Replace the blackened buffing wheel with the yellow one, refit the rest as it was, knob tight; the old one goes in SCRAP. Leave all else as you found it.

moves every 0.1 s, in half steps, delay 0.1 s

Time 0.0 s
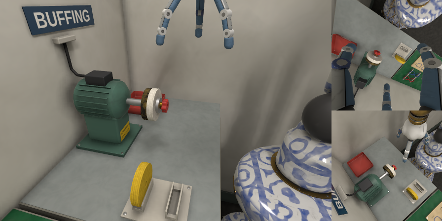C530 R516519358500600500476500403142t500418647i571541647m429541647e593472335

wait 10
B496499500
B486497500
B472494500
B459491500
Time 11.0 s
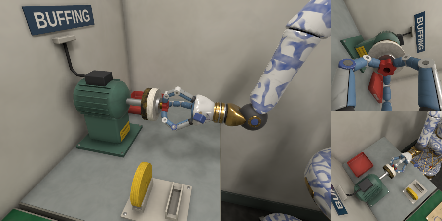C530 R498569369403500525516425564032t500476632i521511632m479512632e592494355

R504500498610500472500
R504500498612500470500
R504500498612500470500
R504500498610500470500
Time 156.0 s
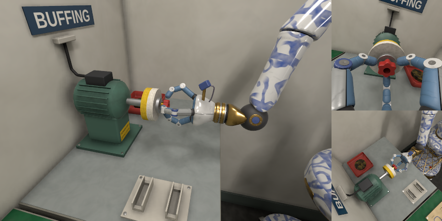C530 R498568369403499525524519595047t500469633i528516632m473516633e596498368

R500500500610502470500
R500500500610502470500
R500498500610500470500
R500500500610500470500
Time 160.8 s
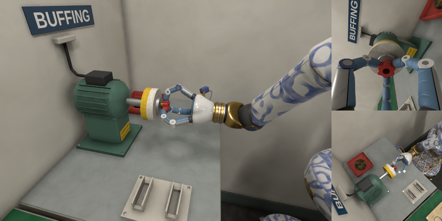C530 R497569369403500526492595470032t500476632i520511631m479512632e580505308

R504498500388500528500
R504498500386498528500
R504498502386498530500
R504498502388500530500
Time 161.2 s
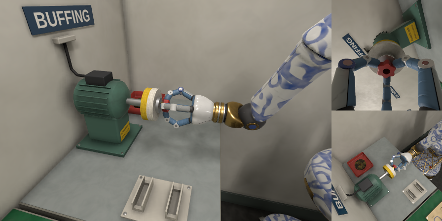C530 R497569369403500525477541412031t500476631i520511631m479512632e583498321

R504498500388500530500
R504498502386500530500
R504498502386498530500
R504498502388498530500
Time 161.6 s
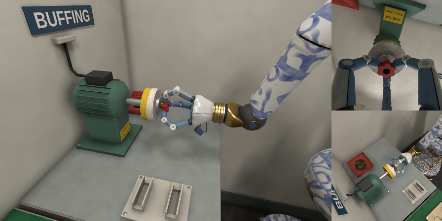C530 R497569369403500525477459412031t500476631i520511631m479512632e585495332

R504498502388500530500
R504498502386500530500
R504500502388498530500
R504500502388498530500
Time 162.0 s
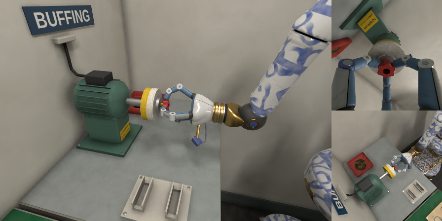C530 R497569369403500525492405470031t500476631i520511631m479512632e588494342

R502500502388500530500
R502500502386500530500
R504500502386500530500
R502500502388500530500
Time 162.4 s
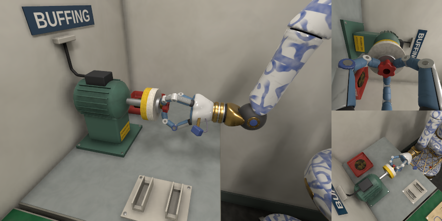C530 R497569369403500525513413548031t500476631i520511631m480512632e590494351

R502500502388500530500
R502500500388500532500
R502500500388500532500e516516558
R502500500386500530500m523484481
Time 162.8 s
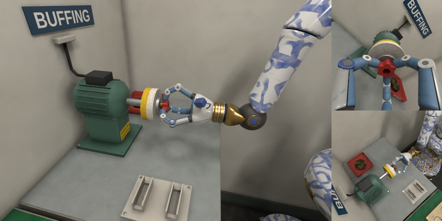C530 R497568369403500526525479594031t500476631i520511631m480512632e593495360

R502500500386500530500
R502500500388500532500
R502500500388500532500
R502500500388500530500
